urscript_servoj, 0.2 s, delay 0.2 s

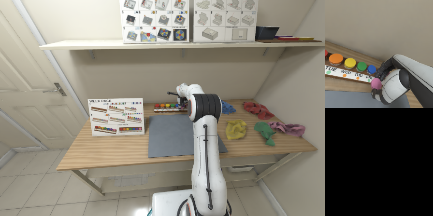R joints 6 40 76 -31 35 25, 829 -98 88, -1 0 -100, 91 -41 0, 37, tips 21 35 176, 33 93 178, 9 93 178, -14 59 80, -31 60 73. Torso joints 458. Base. Camera 28 148 736, 77 -7 -63, -9 -100 0
servoj([0.0982, 0.6923, 1.3334, -0.5482, 0.6171, 0.4401])
rq_move(186)
set_thumb([0.021, 0.035, 0.176])
set_index([0.033, 0.093, 0.178])
set_middle([0.009, 0.093, 0.178])
set_ring([-0.014, 0.059, 0.080])
set_little([-0.031, 0.060, 0.073])
set_torso([0.458])
set_base([0.000, 0.000, 0.0000])

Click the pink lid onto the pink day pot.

servoj([0.2002, 0.8396, 1.0273, -0.3516, 0.7412, 0.0583])
rq_move(214)
set_thumb([0.021, 0.043, 0.175])
set_index([0.033, 0.090, 0.177])
set_middle([0.008, 0.090, 0.176])
set_ring([-0.015, 0.061, 0.079])
set_little([-0.031, 0.060, 0.072])
